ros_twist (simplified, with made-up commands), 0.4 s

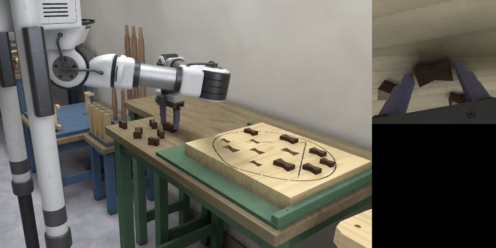R 652 182 30, 0 1 -100, 10 -100 -1, 63. Base. Camera -82 -927 485, 56 76 -33, 81 -59 0

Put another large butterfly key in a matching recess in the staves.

twist: {linear: {x: 0.000, y: -0.002, z: -0.001}, angular: {x: -0.02, y: -0.01, z: 0.00}}
gripper: {position: 0.012}
cmd_vel: {linear: {x: 0.000, y: 0.000}, angular: {z: 0.000}}
